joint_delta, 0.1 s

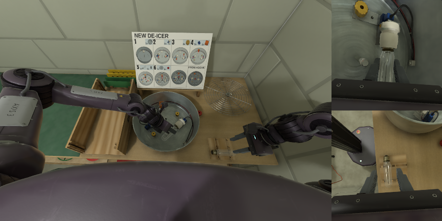R joints 23 107 -50 135 -48 12 -146, 274 -292 156, 0 38 -93, 100 0 0, 43. L joints 79 32 -119 104 -26 -2 -65, 378 -24 44, -3 -56 -83, -63 -64 45, 30. Torso joints 851. Base. Camera 122 1 686, 51 2 -86, 3 -100 0

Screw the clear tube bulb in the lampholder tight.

R500500501500499501500500 L531436486545437328543497 B500500500
